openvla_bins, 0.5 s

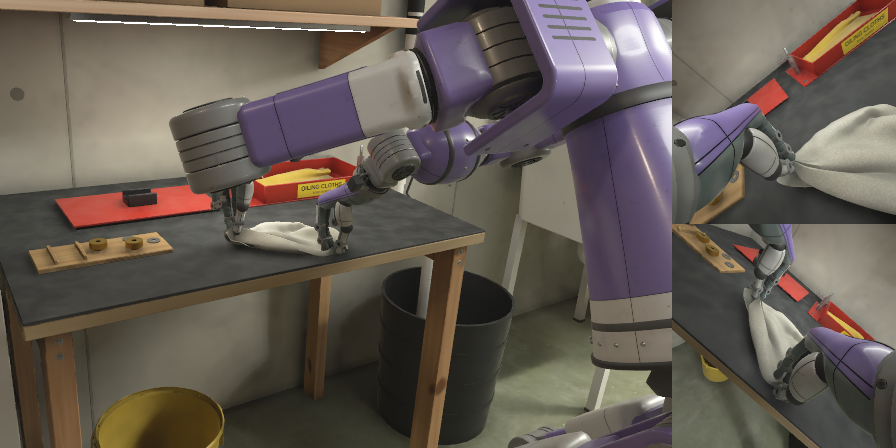R -6 39 1128, -9 93 36, -69 -32 66, 8, tips 15 34 125, 24 56 126, 6 56 126, -10 40 66. L -187 0 1135, -9 92 38, 50 37 -78, 0, tips 15 -34 125, 22 -46 124, 8 -47 125, -10 -43 56. Base. Camera 433, 7 -94 -34

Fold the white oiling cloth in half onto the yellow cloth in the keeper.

128 128 128 128 128 128 0 128 134 127 127 123 128 128 122 127 128 128 128 128 128 128 128 128 128 0 128 128 128 128 128 128 128 128 128 128 128 128 128 128 128
